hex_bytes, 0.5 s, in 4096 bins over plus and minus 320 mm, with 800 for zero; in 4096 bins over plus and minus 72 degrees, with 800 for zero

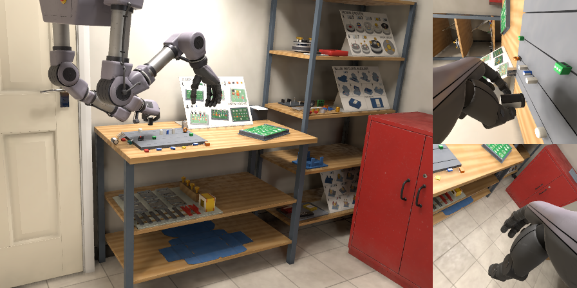R -38 281 1547, -11 98 -18, 69 21 69, 60, tips 15 9 125, 24 84 126, 5 84 125, -14 85 122, -36 84 110. L -295 464 2024, -20 62 76, -92 15 -36, 9, tips 16 -31 124, 22 -65 125, 5 -45 62, -12 -43 55, -28 -40 51. Base. Camera 564, 2 27 96, 100 -6 0

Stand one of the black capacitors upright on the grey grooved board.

8008008008008008005F68008008008008008008008008008008008008008008008BF8398958BF7C0835FFF7F8802801800800800800800800800800800800800800800800800
